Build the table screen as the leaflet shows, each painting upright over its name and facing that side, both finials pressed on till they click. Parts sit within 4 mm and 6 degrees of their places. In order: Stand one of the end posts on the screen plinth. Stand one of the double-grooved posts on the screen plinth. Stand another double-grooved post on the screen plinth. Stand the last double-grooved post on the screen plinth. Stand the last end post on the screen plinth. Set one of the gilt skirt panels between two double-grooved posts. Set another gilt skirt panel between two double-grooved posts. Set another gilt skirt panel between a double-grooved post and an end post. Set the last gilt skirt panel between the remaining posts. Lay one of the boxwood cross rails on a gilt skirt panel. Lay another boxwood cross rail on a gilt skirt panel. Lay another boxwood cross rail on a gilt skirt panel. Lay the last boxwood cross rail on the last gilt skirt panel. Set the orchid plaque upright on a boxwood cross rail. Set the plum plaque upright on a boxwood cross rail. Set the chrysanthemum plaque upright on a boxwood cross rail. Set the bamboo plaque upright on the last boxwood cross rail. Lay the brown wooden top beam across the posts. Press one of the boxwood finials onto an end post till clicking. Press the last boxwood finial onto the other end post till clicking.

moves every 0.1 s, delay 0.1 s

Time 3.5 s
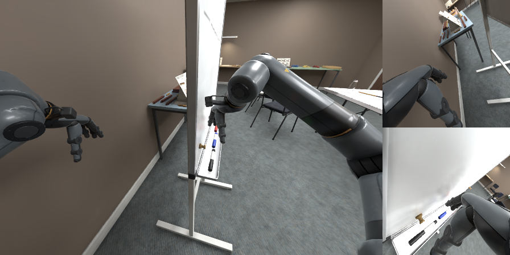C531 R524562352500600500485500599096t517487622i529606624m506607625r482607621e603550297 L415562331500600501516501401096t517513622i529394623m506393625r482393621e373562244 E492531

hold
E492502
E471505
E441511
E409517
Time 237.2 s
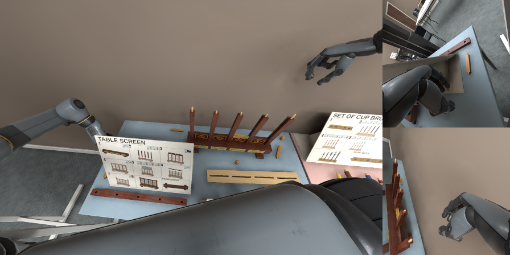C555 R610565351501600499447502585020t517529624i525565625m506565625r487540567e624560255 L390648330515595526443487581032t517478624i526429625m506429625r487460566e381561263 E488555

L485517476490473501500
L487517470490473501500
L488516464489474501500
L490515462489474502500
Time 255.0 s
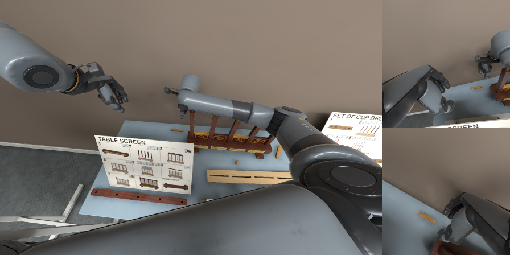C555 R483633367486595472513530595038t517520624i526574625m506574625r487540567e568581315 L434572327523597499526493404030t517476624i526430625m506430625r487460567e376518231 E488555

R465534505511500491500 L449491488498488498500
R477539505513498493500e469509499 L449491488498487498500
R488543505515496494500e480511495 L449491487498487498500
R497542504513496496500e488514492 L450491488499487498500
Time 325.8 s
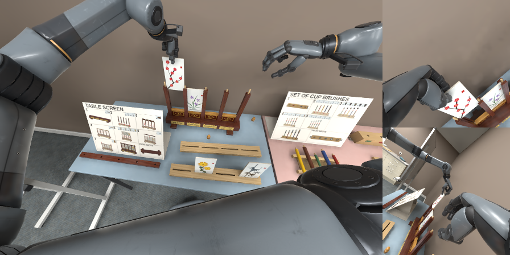C555 R575566363454588514417452528031t517523624i526570624m506570624r487540567e618521268 L478569392501600507479507402000t517461623i524446624m506447624r486457557e416534297 E488555

L497532500
L498538500500500499500
L500542500
L500543500e500522500
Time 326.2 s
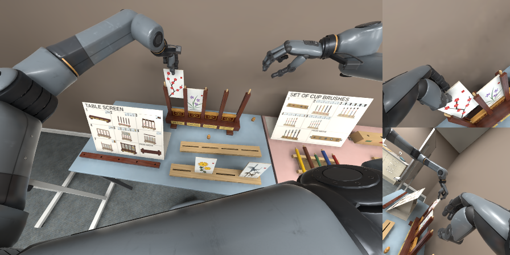C555 R575566363454588514417452528031t517523624i526570624m506570624r487540567e618521268 L477587392503600506479507402000t517461623i524446624m506447624r486457557e414542297 E488555

L500542500e501522500
L500538500
L500529499
L500521499t503477490i499514493m500513493
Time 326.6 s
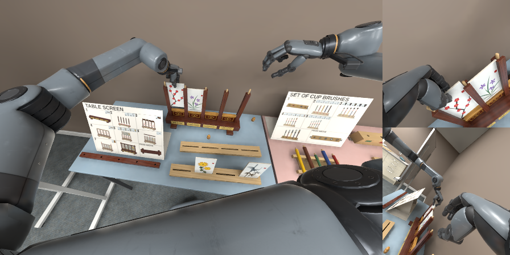C555 R575566363454588514417452528031t517523624i526570624m506570624r487540567e618521268 L477604392503600506479507402000t517461623i524446624m506447624r486457557e414550296 E488555

L500511500t501492497i500505498m500505498
L500504500t500501500i500499500m500499500
Lt500501500i500499500
Lt500501500i500498500m500498500
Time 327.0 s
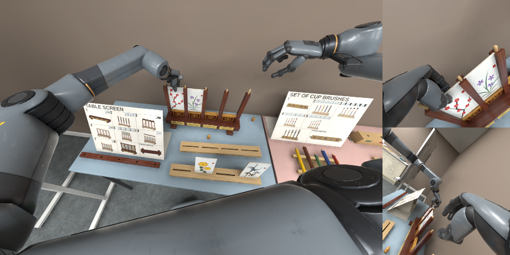C555 R574566363454588514417452528031t517523624i526570624m506570624r487540567e618521268 L477607392503600506479507402003t517464623i524444625m506446625r486457557e415552297 E488555

Lt500501500i500498500m500498500
Lt500505500i501494500m500492500r500501501
Lt500509500i501492500m500491500r500501505
Lt500507500r500503507
Lt500503500r500502507
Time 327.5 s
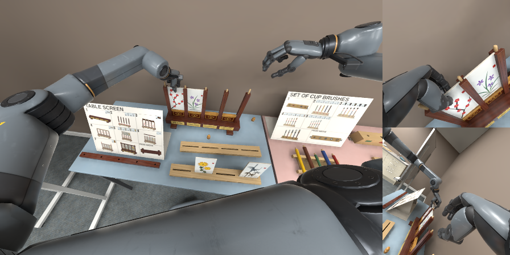C555 R575566363454588514417452528031t517523624i526570624m506570624r487540567e618521268 L477607392503600506479507402016t517470623i525437624m506438625r487458560e415552297 E488555

L500497499i500499500r500501505
L500490497r500500503
L502482494
L504477491r500500501
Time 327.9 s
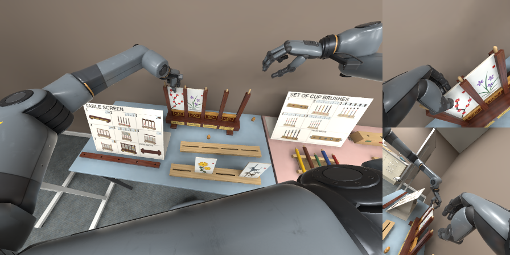C555 R575566363454588514417452528031t517523624i526570624m506570624r487540567e618521268 L477604391503600506479507402020t517471623i525435625m506436625r487460566e413550296 E488555

L506477485499499501500t500504500i500496500m500496500
L511482475497497501500
L517491466495497501500t500503500
L523501458493496501500
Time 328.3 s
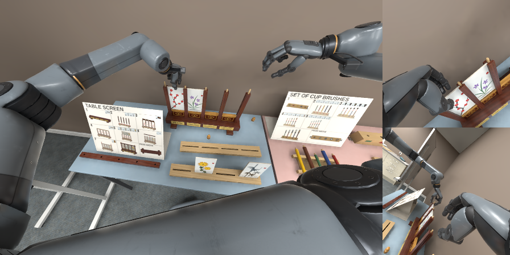C555 R575566363454588514417452528031t517523624i526570624m506570624r487540567e618521268 L480596384502600505481505402025t517474623i525433625m506433625r487460566e411545295 E488555

L526508454493495502500
L527513453493496502500
L526515453494497501500
L523516452495497501500e504505503
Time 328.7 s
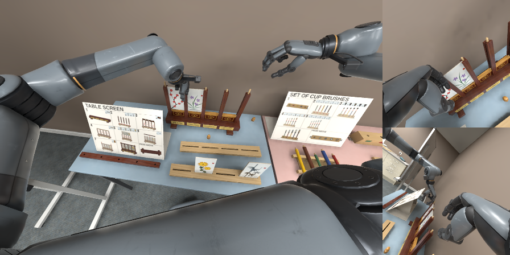C555 R574566363454588514417452528031t517523624i526570624m506570624r487540567e618521268 L493599362500600495488495401027t517475623i525431625m506432625r487460567e412543296 E488555

L520517451
L519518450498499501500
L518517450
L518517450498499500500
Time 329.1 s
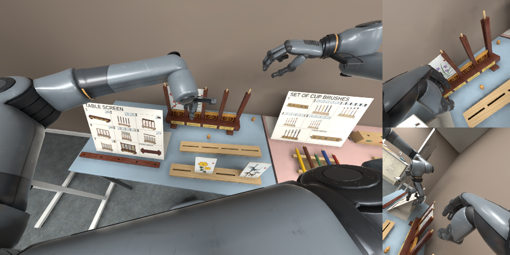C555 R575565363454588514417452528031t517523624i526570624m506570624r487540567e618521268 L502607341499600491491491401027t517475623i525431625m506432625r487460567e414545297 E488555

L519519451
L519520452
L518521454498500501500e519515506
L517521458e521518505
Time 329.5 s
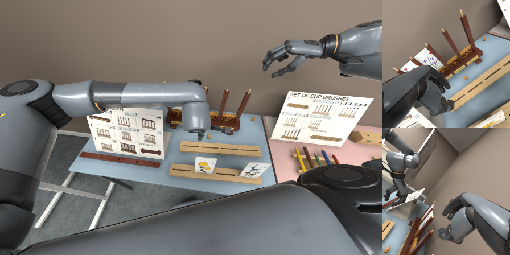C555 R575565363454588514417452528031t517523624i526570624m506570624r487540567e618521268 L510615319499600490492490401027t517475623i525431625m506432625r487460567e421550299 E488555

L514518466
L510514477
L506509487
L502503494
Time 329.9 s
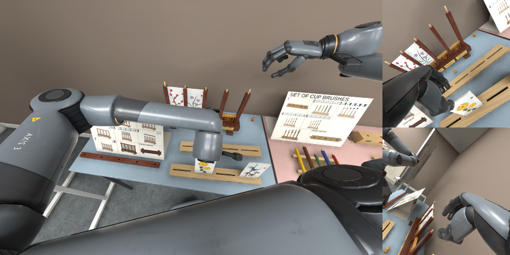C555 R574566363454588514417452528031t517523624i526570624m506570624r487540567e618521268 L516623306499599489492489401027t517475623i525431625m506432625r487460567e428555301 E488555

hold
hold
hold
hold
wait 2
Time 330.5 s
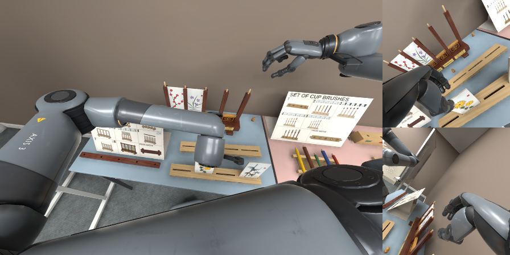C555 R574566363454588514417452528031t517523624i526570624m506570624r487540567e618521268 L516623305499599489492489401027t517475623i525431625m506432625r487460567e428555301 E488555

L499505501
L499510501
L500516500500500499500
L499520500t500497500i500502500m500503500
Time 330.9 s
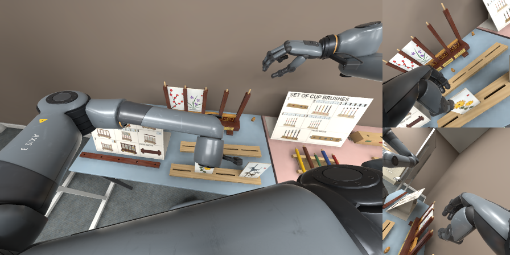C555 R575566363454588514417452528031t517523624i526570624m506570624r487540567e618521268 L516628306499599489492489401027t517475623i525431625m506432625r487460567e428556300 E488555

L499520499t500495500i500505500m500506500
L499518499
L500512499t500496500i500505500m500506499
L500507499t500497500i500505500m500506500
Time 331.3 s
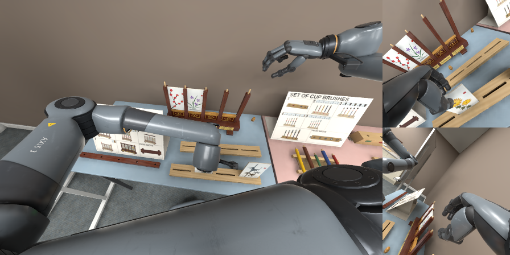C555 R575566363454588514417452528031t517523624i526570624m506570624r487540567e618521268 L516635305499599489492489401017t517470623i525436625m506438625r487460567e429560300 E488555

L500503499t500497500i500505500m500505500
Lt500497500i500505500m500505500
Lt500496500i500505500m500506500
Lt500496500i500505500m500505500
